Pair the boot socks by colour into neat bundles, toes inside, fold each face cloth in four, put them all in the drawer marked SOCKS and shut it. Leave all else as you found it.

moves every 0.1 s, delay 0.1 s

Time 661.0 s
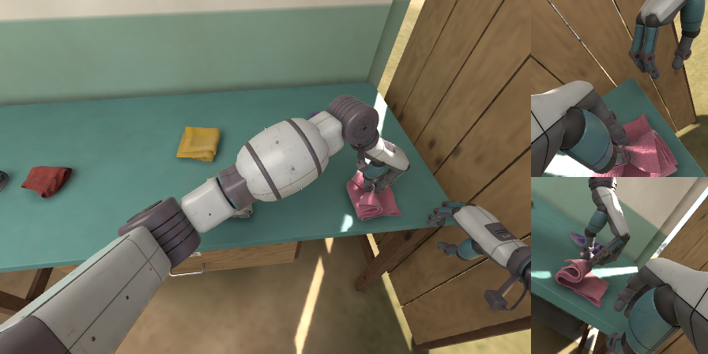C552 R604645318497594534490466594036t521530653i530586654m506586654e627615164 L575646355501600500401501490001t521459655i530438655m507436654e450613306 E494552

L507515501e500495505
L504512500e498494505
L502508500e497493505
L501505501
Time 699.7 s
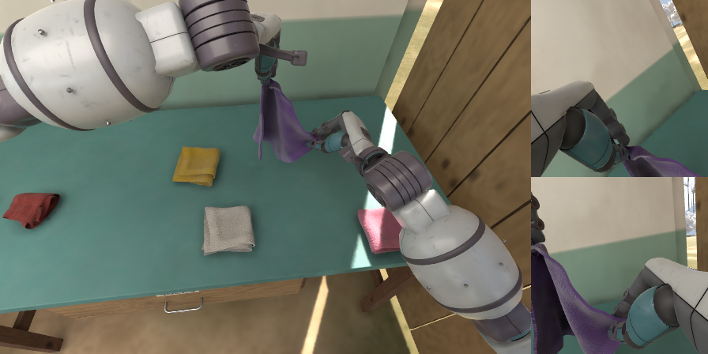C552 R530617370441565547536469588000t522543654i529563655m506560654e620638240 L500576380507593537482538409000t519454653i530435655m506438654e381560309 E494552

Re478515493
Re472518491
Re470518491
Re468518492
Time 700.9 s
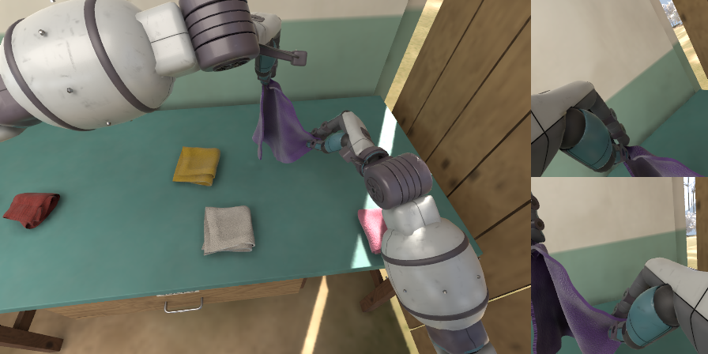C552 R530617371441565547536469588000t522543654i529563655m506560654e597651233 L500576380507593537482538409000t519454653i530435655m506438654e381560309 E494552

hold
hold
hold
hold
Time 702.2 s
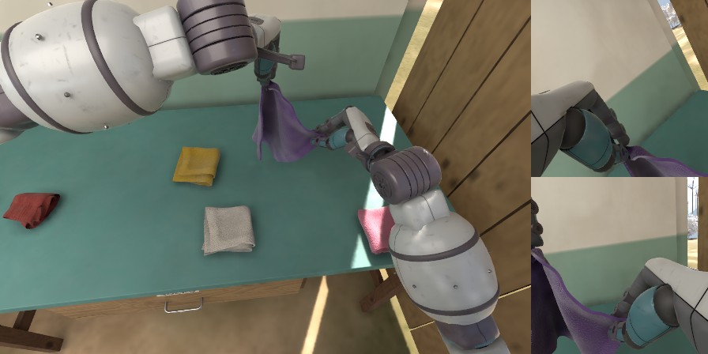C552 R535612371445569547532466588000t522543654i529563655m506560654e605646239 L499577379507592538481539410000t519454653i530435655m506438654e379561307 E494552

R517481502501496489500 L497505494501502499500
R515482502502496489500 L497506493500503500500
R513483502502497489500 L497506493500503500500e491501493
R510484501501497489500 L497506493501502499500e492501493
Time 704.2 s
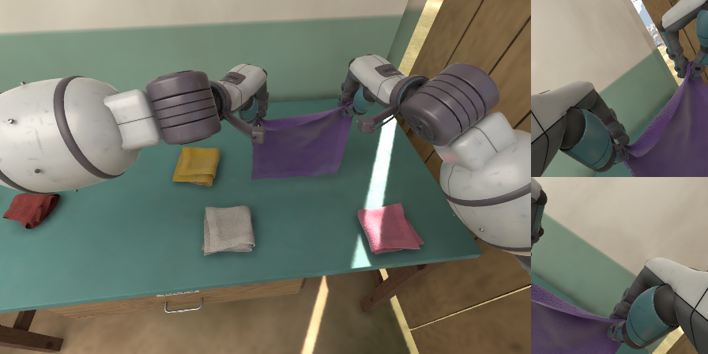C552 R545591372490588546482453586000t522543655i529563655m506559654e633618266 L494593367515590541470543415000t519454653i530435655m506438654e366570294 E494552

hold
hold
hold
hold
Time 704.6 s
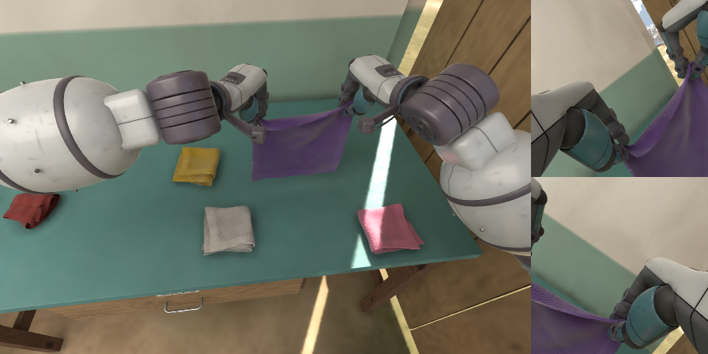C552 R545592372490588546482453586000t522543655i529563655m506559654e633618266 L494593367515590541470543415000t519454653i530435655m506438654e366570294 E494552

hold
hold
hold
hold
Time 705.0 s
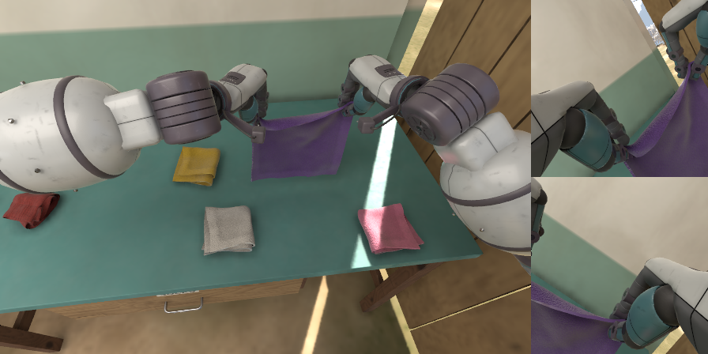C552 R545592372490588546482453586000t522543655i529563655m506559654e633618266 L494593367515590541470543415000t519454653i530435655m506438654e366570294 E494552

hold
hold
hold
hold
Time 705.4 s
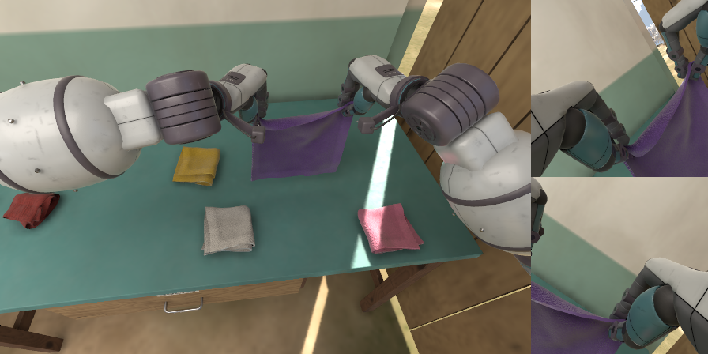C552 R545592372490588546482453586000t522543655i529563655m506559654e633618266 L494593367515590541470543415000t519454653i530435655m506438654e366570294 E494552

hold
hold
hold
hold
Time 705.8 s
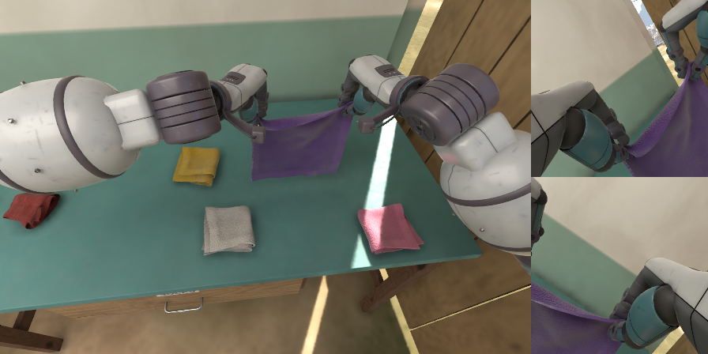C552 R545592372490588546482453586000t522543655i529563655m506559654e633618266 L494593367515590541470543415000t519454653i530435655m506438654e366570294 E494552

hold
R501504497 L501504497
R503508495 L503509494
R504514493499500500500 L504514492499500501500
R505517493498500499500 L505517493498501501500
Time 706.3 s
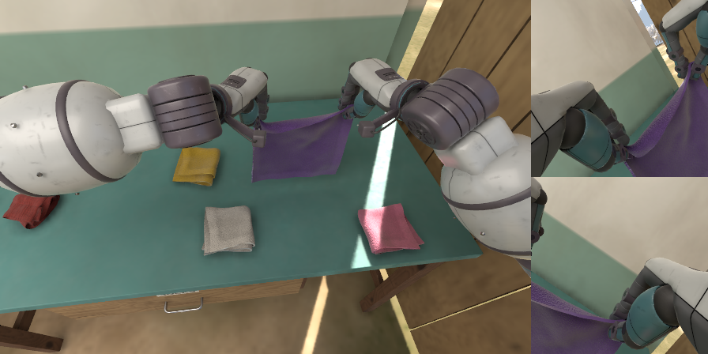C552 R546594371490588546482453586000t522543655i529563655m506559654e634619262 L495596366515590541470543415000t519454653i530435655m506438654e367573293 E494552

R505519495498500499500 L504520495497501501500
R503518498498500500500 L502520498498500501500e503506500
R501518501498500500500 L501519501498500501500e502504501
R500518505498500499500 L500518505497500501500e502504501
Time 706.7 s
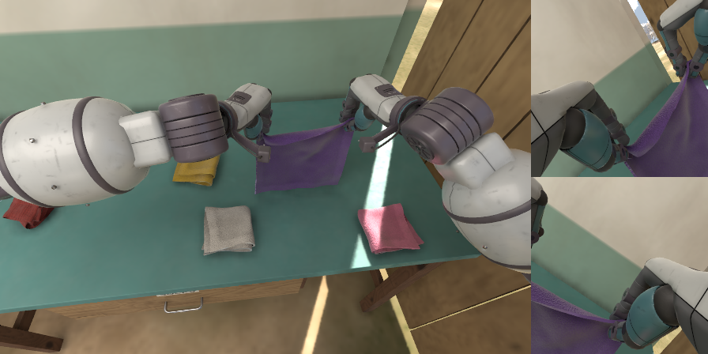C552 R547602369491590544482455588000t522543655i529563655m506559654e635620257 L496604364513592538469540414000t519454653i530435655m506438654e368576293 E494552

R500517511498500499500 L499517510497500501500e503503501
R499515515 L498515515497500501500
R498515516498500500500 L498516517497500501500
R498515517498501500500 L499515517497500501500
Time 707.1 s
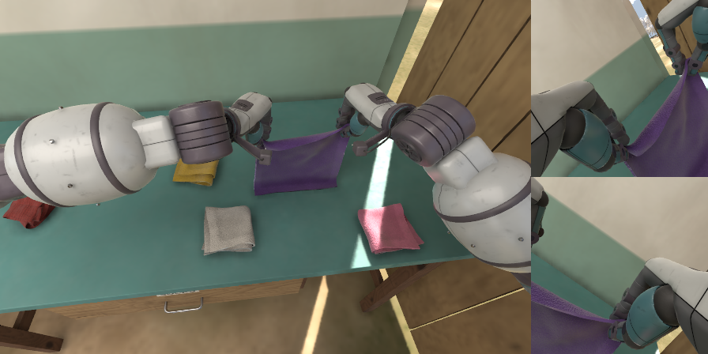C552 R547609374492591541481458589000t522543655i529563655m506559654e633622259 L496611369512594533468535412000t519454653i530435655m506438654e370577294 E494552

R498514517498500500500 L499513517497500501500
R499513517498500499500 L498512517497500501500
R499511517 L498512517497500501500
R498512517498500500500 L498512518497500501500e505497506
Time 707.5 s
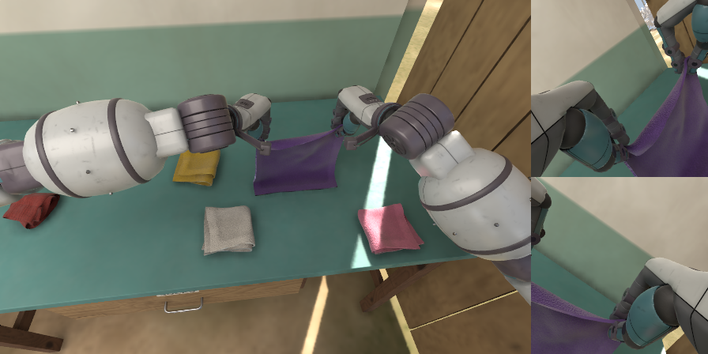C552 R546615381493592538482461590000t522543655i529563655m506559654e629623263 L495617376510595529468531411000t519454653i530435655m506438654e372578296 E494552

R498512518498500500500 L498512518497500501500e506497507
R499512518 L498512518497500501500e506498506
R499513517499500499500 L499512518497500501500e507500506
R499512517498500500500 L498511518497500501500e507499506
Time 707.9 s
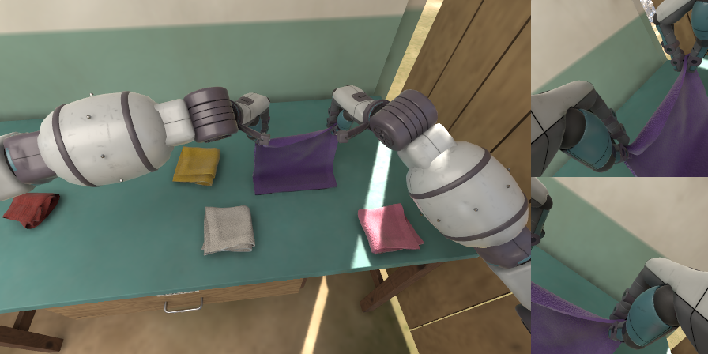C552 R545621388493593536481463591000t522543655i529563655m506559654e626624267 L495623383509597524467526409000t519454653i530435655m506438654e375577299 E494552

R499513517498500500500 L498513517497500501500e507500506
R498513517 L499514516497500501500e508500507
R498513516499500499500 L499513516497500502500
R499513516 L498513517497500502500
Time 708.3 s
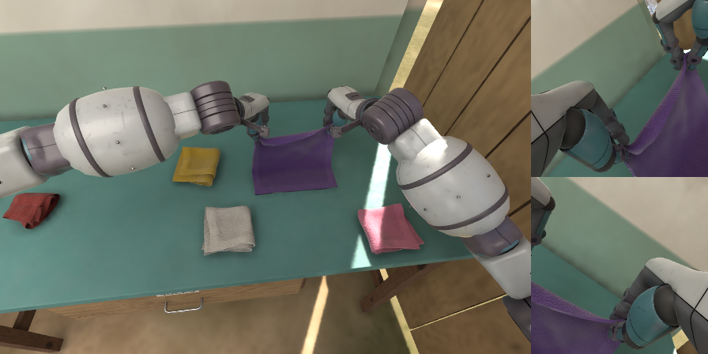C552 R545626395493594533481466592000t522543655i529563655m506559654e622625271 L494628390507598519467521408000t519454653i530435655m506438654e379576302 E494552

R499512517499500500500 L498513517497500501500
R499514516499500500500 L498514517497500501500
R498514516499500500500 L498514516497500501500
R498514516499500500500 L499514516497500501500
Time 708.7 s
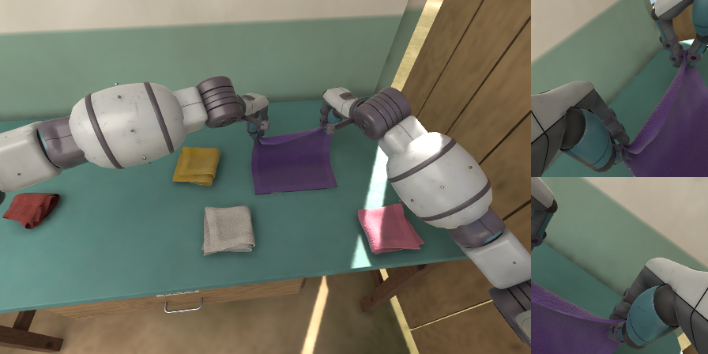C552 R544632402494595532481468593000t522543655i529563655m506559654e618626275 L493634397505599515466515407000t519454653i530435655m506438654e383577305 E494552

R499511514499500500500 L499512514497500501500
R500510511499500499500 L499510512498500501500e508497506
R500507508 L499507509499500501500
R499505505500500500500 L499505505499500501500
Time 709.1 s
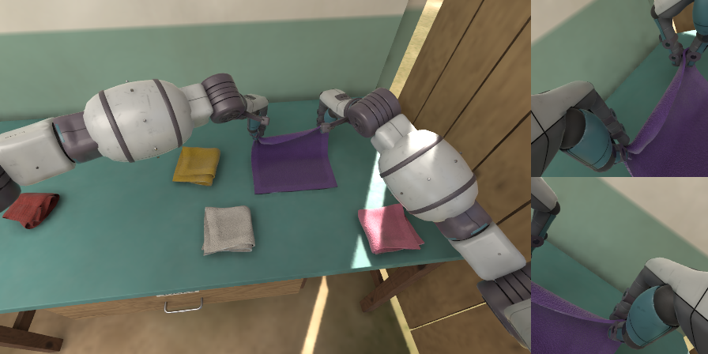C552 R543637408494595530481470593000t522543655i529563655m506559654e616626277 L493639403504599510466511407000t519454653i530435655m506438654e387576308 E494552

R499503502 L499502502
R500501501 L499500501
hold
hold
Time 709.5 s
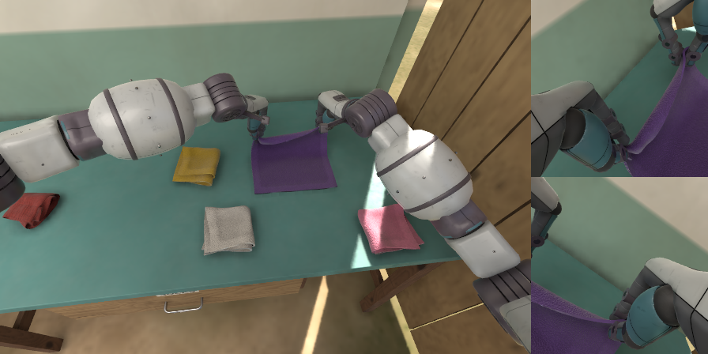C552 R543638409494595530481470593000t522543655i529563655m506559654e615626278 L492640404503599510466510407000t519454653i530435655m506438654e387576308 E494552

L500500500
hold
R501499498 L500500498
R501499495 L501500495499501500500
R501499490e507499493 L501500491498501501500
R501500486501500500500e509500489 L502499488497501501500
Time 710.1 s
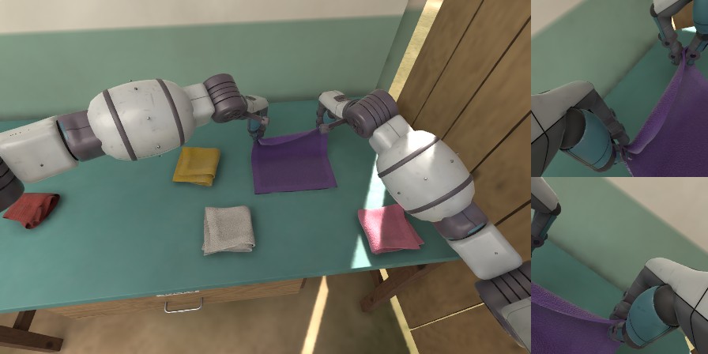C552 R543638407494595530481469593000t522543655i529563655m506559654e616626276 L493640402503600508465509407000t519454653i530435655m506438654e387576308 E494552

R502500483502500500500 L502499485496502501500
R502501482 L502500484496502502500
R501499482501500500500 L502500484496502502500
R501499482502499501500 L503500484496502501500
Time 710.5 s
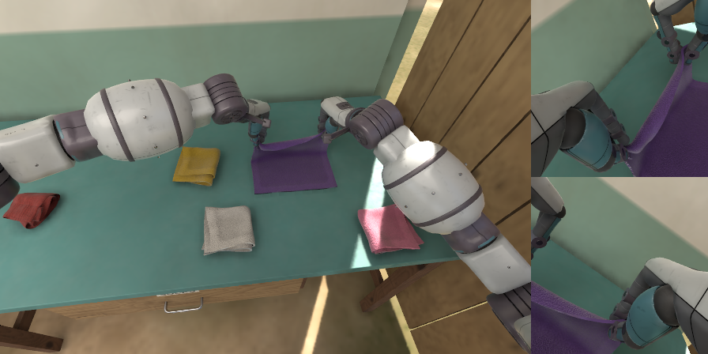C552 R544638400494594532481467593000t522543655i529563655m506559654e620627270 L494640395501600503463503407000t519454653i530435655m506438654e386575308 E494552

R502501482502499501500 L502500485496502501500
R502502482503500501500 L503501484496501502500
R501503482503500500500 L503502485496501502500e500495502
R502504482504500500500 L503504484495501502500
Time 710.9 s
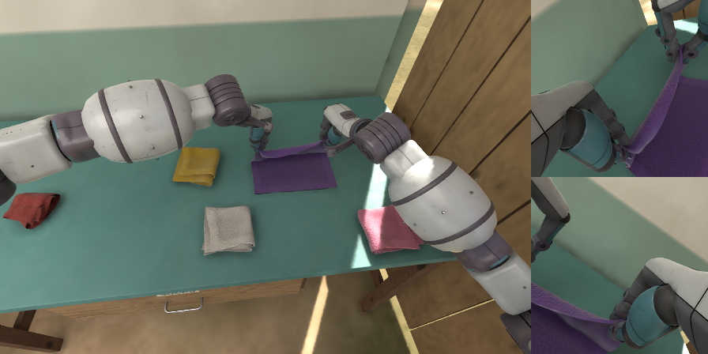C552 R545638392493593536481463591000t522543655i529563655m506559654e623629262 L495641388499600498461498408000t519454653i530435655m506438654e385574307 E494552

R502504483504500501500 L502504485495501502500
R501507483504500501500 L502505485496501502500
R501507484504500501500 L502505486496501502500
R501508484503500501500 L502507487495501502500
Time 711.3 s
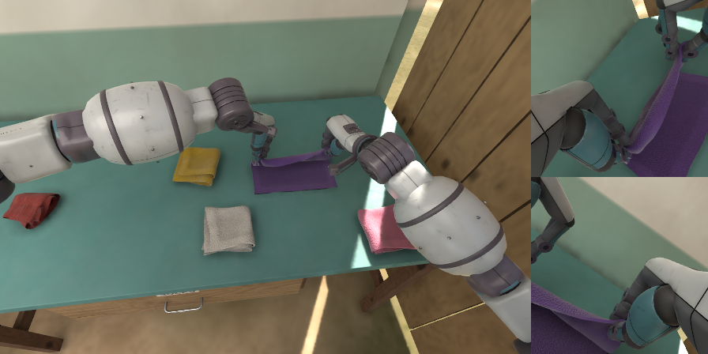C552 R545640385491590542482457589000t522543655i529563655m506559654e625632252 L495642382496600492460491409000t519454653i530435655m506438654e385574308 E494552

R501509485503500500500 L503508488495502502500
R501511485502500500500 L502509489495502502500
R500510487502500500500 L502510490496501502500
R501510489502500500500 L501509492496501502500
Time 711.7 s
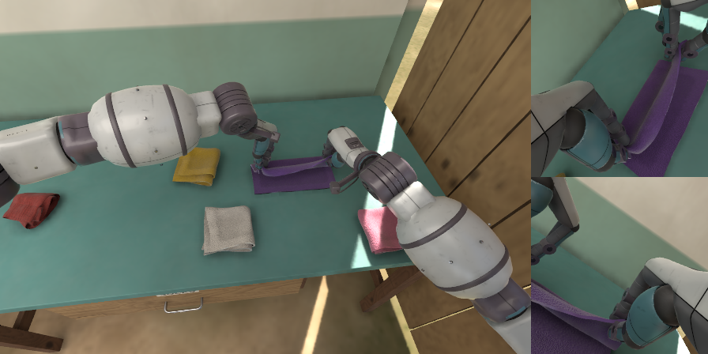C552 R546644379491589545482454587000t522543655i529563655m506559654e625633245 L496645377494599486458485410000t519454653i530435655m506438654e386575308 E494552

R501509492502500501500 L501508494497501502500
R501507494 L501505497498501501500e502498502
R500504497 L501504498e501498501
L500501499
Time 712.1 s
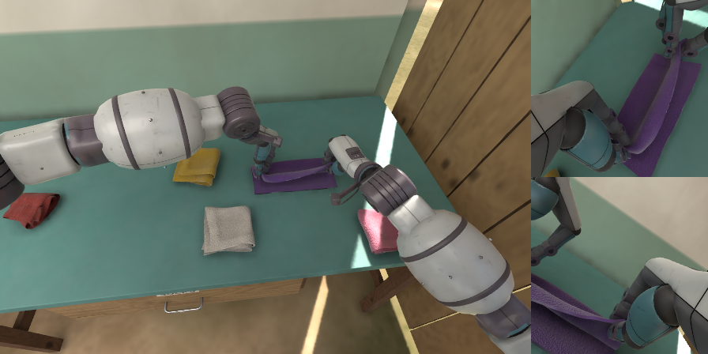C552 R546647376490588547483452586000t522543655i529563655m506559654e625635238 L497649375492598482458480412000t519454653i530435655m506438653e388575309 E494552

hold
hold
hold
R500502499501500500500 L500502500
R500504498502500500500 L500504500501500500500
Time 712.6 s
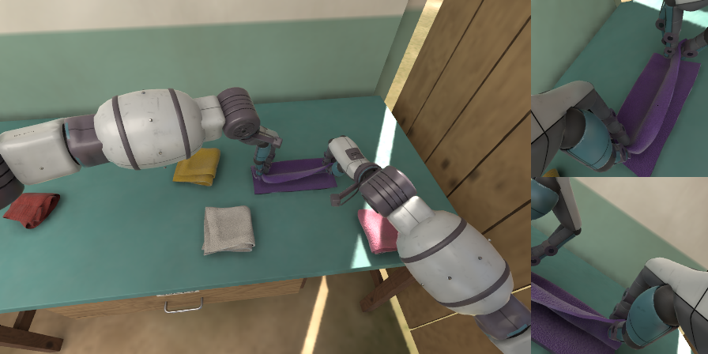C552 R546648376490588547483452586000t522543655i529563655m506559654e624635238 L497649374492598482458480412000t519454653i530435655m506438653e388575309 E494552

R501507496503500500500 L500506499502500499500
R501508495504499501500 L500507498503500499500
R501510494504499501500e498504485 L499509498503500499500
R501510495504500501500e497504485 L500509498503500499500
